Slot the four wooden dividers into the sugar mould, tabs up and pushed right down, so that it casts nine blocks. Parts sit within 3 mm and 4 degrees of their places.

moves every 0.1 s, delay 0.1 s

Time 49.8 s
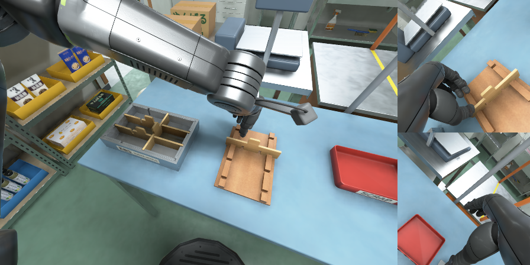C551 R619535293500600500514500599096t515488623i521606624m504606625r487607622l472604602e636541217 L533584320500600500451500413020t516471625i521436626m504436626r487436621l472434610e447503299

L511501497500491500500
L504500498
hold
hold
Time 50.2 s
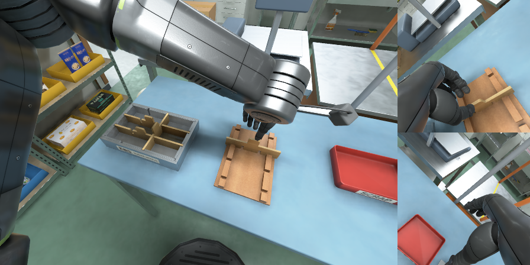C551 R619535293500600500514500599096t515488623i521606624m504606625r487607622l472604602e636541217 L539585319500600499465499406020t516471625i521436626m504436626r487436621l472434610e457503298

L499503499501501500500
L498509499
L498517498
L498521498501500500500t499495500i500505500m500503500r500503500l500504500
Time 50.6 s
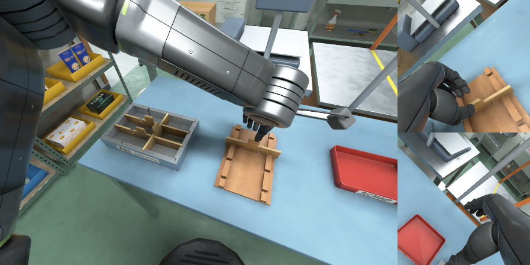C551 R619535293500600500514500599096t515488623i521606624m504606625r487607622l472604602e636541217 L539588319500600500464500407020t516471625i521436626m504436626r487436621l472434610e458505299

L498519499t499493500i500507500m500506500r500505500l500506500
L499511499i500507500
L499505499t500494499i500508499m499506499r500505500l500506500
Lt500494499i500507499m499506499r500505500l500506500
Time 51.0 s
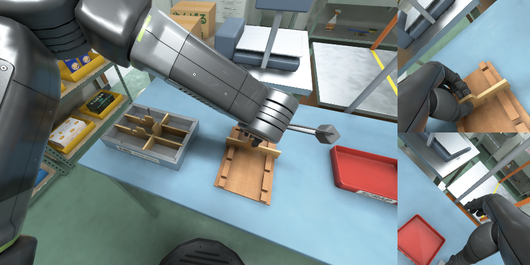C551 R619535293500600500514500599096t515488623i521606624m504606625r487607622l472604602e636541217 L539595318500600500464500407007t515464625i521442626m504441626r487440622l472439610e460508301

Lt500495500i500506500m500505500r500505500l500506500
Lt500500499i500501499m500505500r500505500l500505500
Lt501495498i500504498m500500499r500507500l500505500
Lt501490496i499505497m500500498r500505500
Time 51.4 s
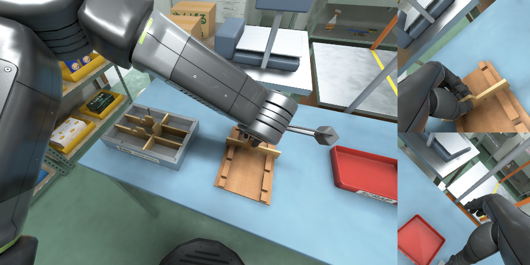C551 R619535293500600500514500599096t515488623i521606624m504606625r487607622l472604602e636541217 L539595318500600501464500407003t515464625i521446626m504446626r487447622l472446610e460508301

L499494499t501488496
L499488499t501490497
L499478499i500506498m500502499
L499471499t501492498
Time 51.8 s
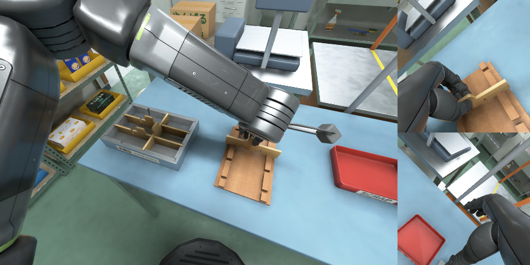C551 R619535293500600500514500599096t515488623i521606624m504606625r487607622l472604602e636541217 L539593318500600501464500407002t515462624i521445626m504444625r487451622l472449610e460507300

L499467500
L499468500
L499476499
L499485499
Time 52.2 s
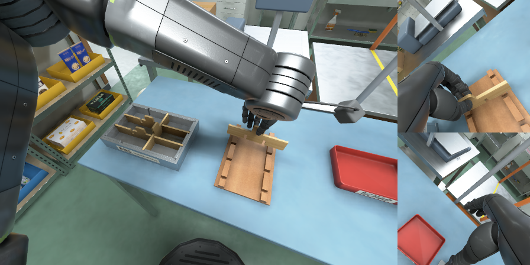C551 R619535293500600500514500599096t515488623i521606624m504606625r487607622l472604602e636541217 L539579318500600501464501407002t515462624i521445626m503444625r487451622l472449610e455501297

L499492499
hold
hold
hold
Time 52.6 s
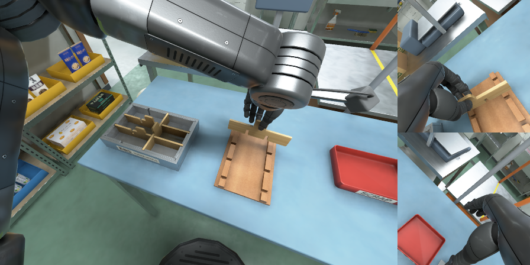C551 R619535293500600500514500599096t515488623i521606624m504606625r487607622l472604602e636541217 L539576318500600501464500407002t515462624i521445626m503444625r487451622l472449610e454501297

L494499501500498500500
L488499502500495500500e497496497
L478499505499490500500e492493496
L469499507499485500500
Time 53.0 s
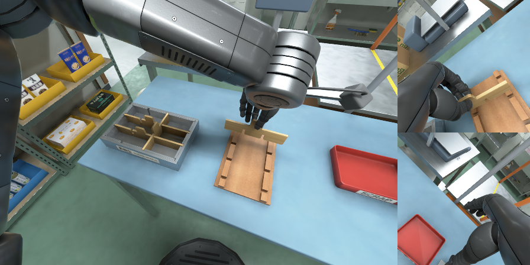C551 R619535293500600500514500599096t515488623i521606624m504606625r487607622l472604602e636541217 L534576320499600500472500404002t515462624i521445626m503444625r487451622l472449610e452499296

L458499510500479501500
L450499512499475501500
L446498513499474501500
L445499513499473502500e474503501
